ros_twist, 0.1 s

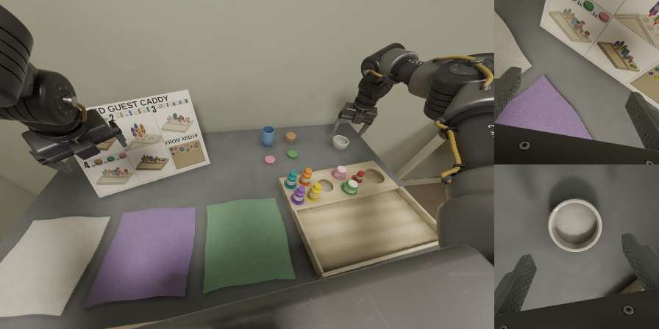R 622 -560 97, 9 -5 -99, -55 -84 -1, 90. L 482 285 264, 40 28 -87, 57 -82 0, 110. Base. Head -11 49. Camera 127 -16 554, 65 -13 -75, -20 -98 0

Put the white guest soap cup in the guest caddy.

right_twist: {linear: {x: 0.008, y: 0.000, z: 0.008}, angular: {x: 0.00, y: 0.00, z: 0.00}}
right_gripper: {position: 0.090}
left_twist: {linear: {x: 0.000, y: 0.000, z: 0.000}, angular: {x: 0.00, y: 0.00, z: 0.00}}
left_gripper: {position: 0.110}
cmd_vel: {linear: {x: 0.000, y: 0.000}, angular: {z: 0.00}}
head: {pan: 0.00, tilt: 0.00}
